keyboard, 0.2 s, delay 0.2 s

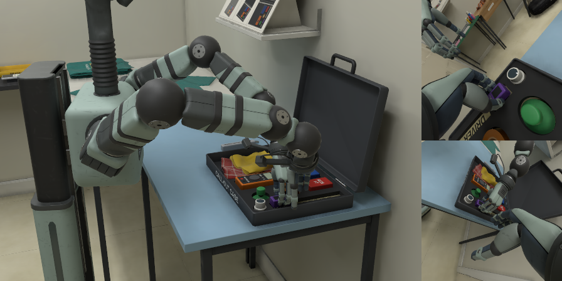R 180 548 1030, 0 100 1, 20 -1 98, 75, tips 13 -5 104, 17 83 105, 3 83 106, -11 84 102. L 165 634 1177, -5 100 -1, -22 -1 98, 22, tips 12 -20 104, 17 -55 106, 3 -54 106, -10 -53 103. Base. Camera 1484, -1 37 93, 100 2 0

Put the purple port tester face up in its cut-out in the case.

L> a1 f1 x15
